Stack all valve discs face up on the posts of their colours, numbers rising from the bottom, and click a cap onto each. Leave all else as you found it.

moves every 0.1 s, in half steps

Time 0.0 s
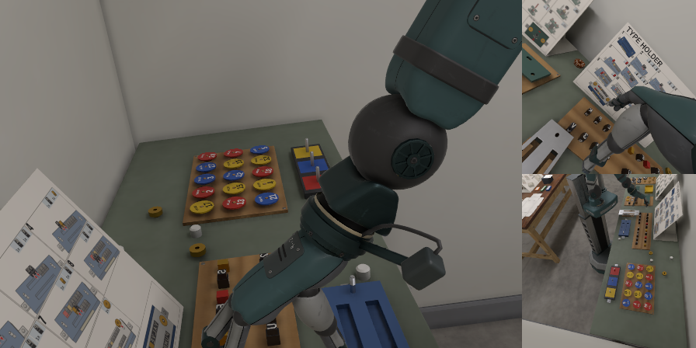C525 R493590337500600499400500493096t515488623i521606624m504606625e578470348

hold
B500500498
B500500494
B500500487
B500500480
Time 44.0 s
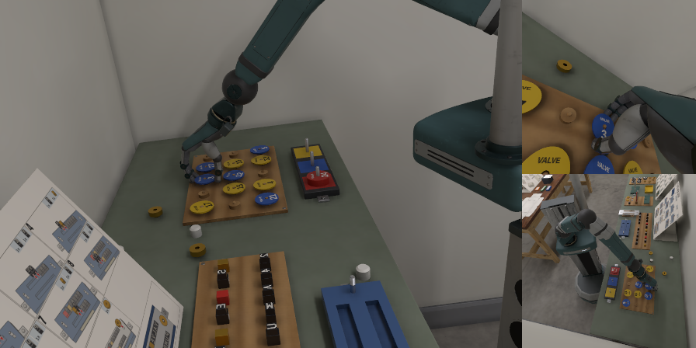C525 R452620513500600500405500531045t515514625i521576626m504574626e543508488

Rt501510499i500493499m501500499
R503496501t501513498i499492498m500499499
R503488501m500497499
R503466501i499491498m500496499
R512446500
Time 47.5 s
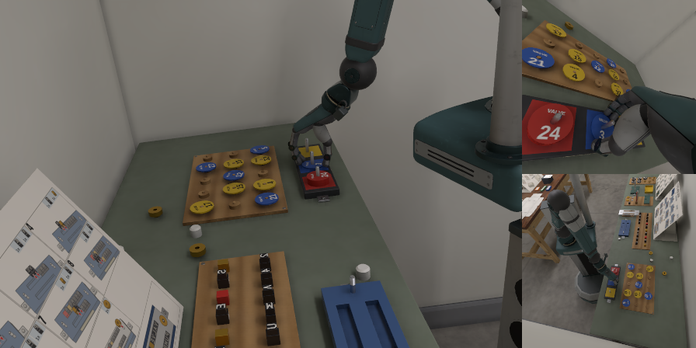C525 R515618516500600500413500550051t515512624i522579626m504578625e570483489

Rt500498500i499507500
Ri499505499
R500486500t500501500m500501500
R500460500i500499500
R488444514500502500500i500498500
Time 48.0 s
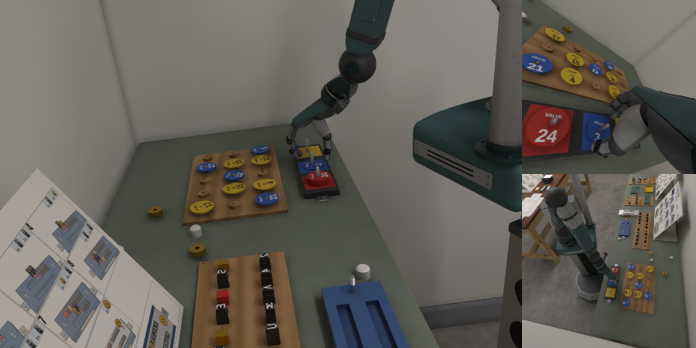C525 R515613517500600500413500550056t515511624i521584625m504581625e573481488

R464446541500504500500
R439464562500506500500
R426484575500506500500i500499500
R425496580500506500500
R425500580500506500500
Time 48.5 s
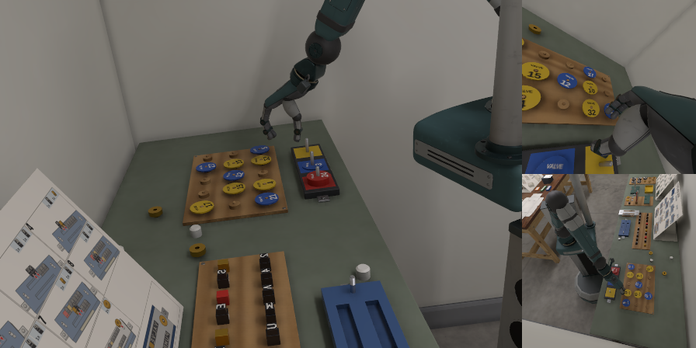C525 R499607534501600500416501554055t515511624i521582625m504581625e571483491

R426508579501506502500
R428520578501506502500
R444536562
R468552536
R489552513
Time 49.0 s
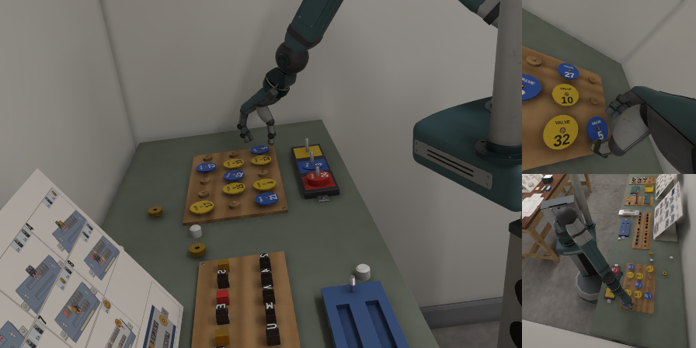C525 R485615548501600499418501557055t515511624i521582625m504582625e560496501

R499538503
R503522501
R503514501
hold
R500502500
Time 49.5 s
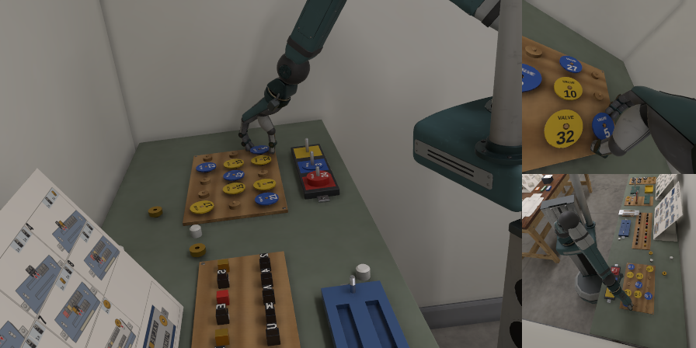C525 R485620549500600500418500557055t515511624i521582625m504582625e557499503

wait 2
Rt500505500i500495500m500495500
R499502498
Rt500505500i500495500m500495500
Rt500504500i500495500m500495500
Rt500499500i501500500m500495500
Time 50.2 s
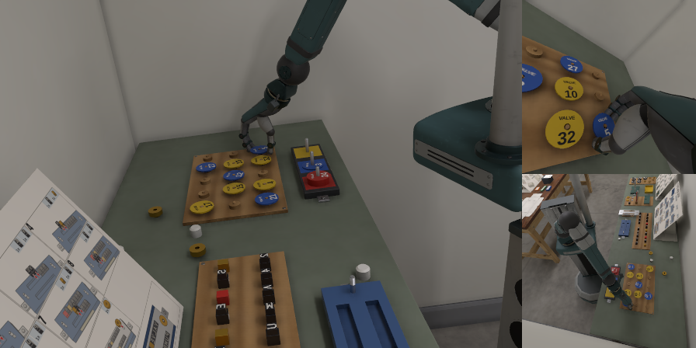C525 R485620548500600500418500557045t515516624i521576625m504575625e557500503

Rt501500500m500499500
Rt501505500i500498500
Rt501510499i500495500m500499499
R500496500t500511498i499493499m500497499
R500488500
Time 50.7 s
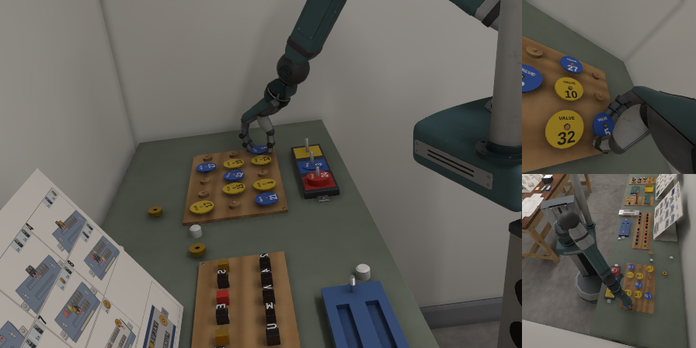C525 R485620548500600500418500557043t515518624i521576625m504575625e557500503

R500468500t500510499i500492499m500495499
R507450496i500492499
R525444476500498500500
R545450454t500511498
R562468437500496500500
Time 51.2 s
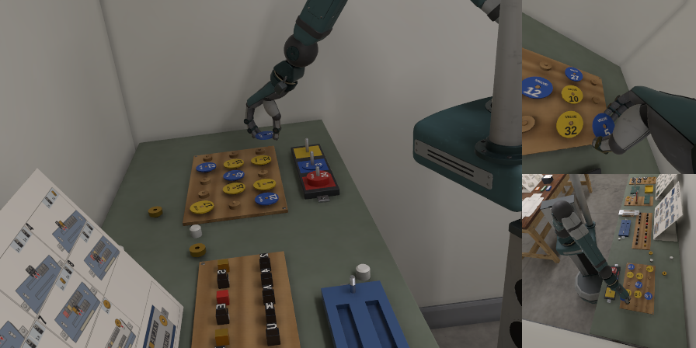C525 R491608542499600500417499556043t515517624i521575625m504574625e564490498

R569488428499496498500
R571498424499494498500
R571500424499494498500
R572502426500494500500
R567506429500494500500
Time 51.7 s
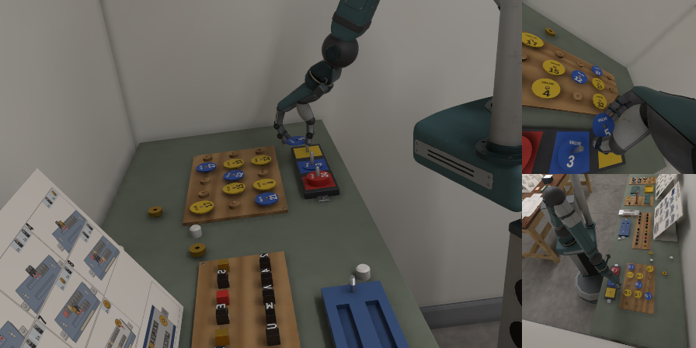C525 R510607523499600501414499552043t515517624i521575625m504574625e575480488

R550512444499494498500
R534516463
R516512481
hold
hold
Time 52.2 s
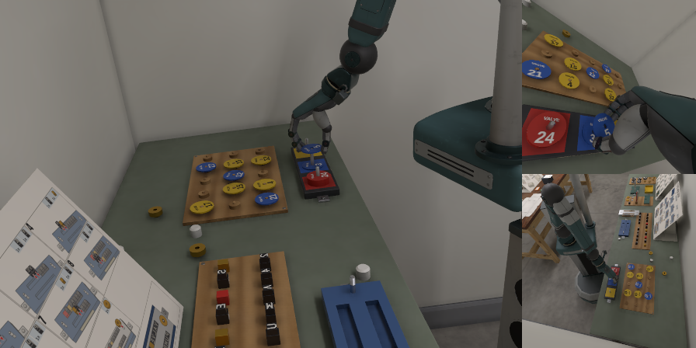C525 R516610516500600500413500550043t515517624i521575625m504574625e577479485

hold
R498502501
R498504501
R500510500
R500516500
R500524500
